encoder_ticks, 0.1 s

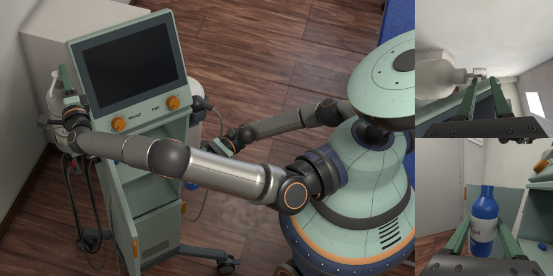R joints 55 -15 -106 33 13 49 -131, 385 279 950, -16 99 -2, 99 16 0, 53. L joints -41 129 -7 68 -92 -47 137, 635 534 1276, 98 -21 1, -1 1 100, 28. Torso joints 447. Camera -436 805 2414, 49 -35 -80, -51 -86 5
2669,1882,841,2428,2193,2610,555,53,1582,3512,1968,2818,1002,1519,3608,28,447

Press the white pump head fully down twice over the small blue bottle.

2669,1883,842,2429,2193,2609,555,48,1584,3512,1965,2816,1000,1517,3612,24,447
